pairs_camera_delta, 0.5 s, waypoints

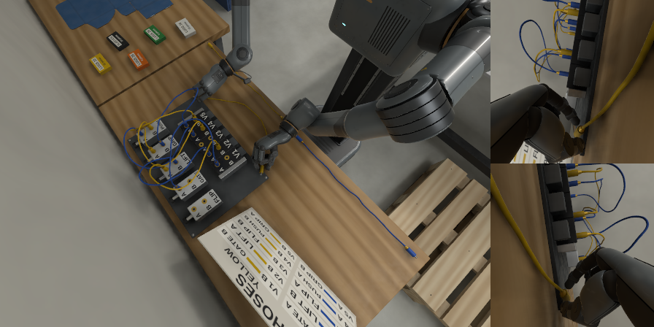R -180 -269 880, -73 19 66, -37 71 -61, 8, tips 16 29 123, 25 64 125, 6 44 75, -13 40 66. L 61 10 768, -11 92 38, 94 -3 34, 9, tips 17 -28 124, 25 -64 125, 6 -44 75, -13 -40 67. Base. Camera 754, -5 -34 -94

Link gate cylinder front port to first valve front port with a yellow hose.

R: position x=+0 y=+0 z=+5 rotation rx=-0.1 ry=-0.6 rz=-1.7 grip=-1 thumb thumb_x=+0 thumb_y=+0 thumb_z=+0 index index_x=+0 index_y=+0 index_z=+0 middle middle_x=+0 middle_y=+0 middle_z=+0 ring ring_x=+0 ring_y=+0 ring_z=-1 | L: position x=+0 y=+1 z=+3 rotation rx=-1.9 ry=+1.2 rz=+4.7 thumb thumb_x=-1 thumb_y=+0 thumb_z=+0 index index_x=+1 index_y=+0 index_z=+0 middle middle_x=+0 middle_y=+0 middle_z=-1 ring ring_x=+0 ring_y=+0 ring_z=+0 | base forward=+0 left=+0 turn_left=+0.0
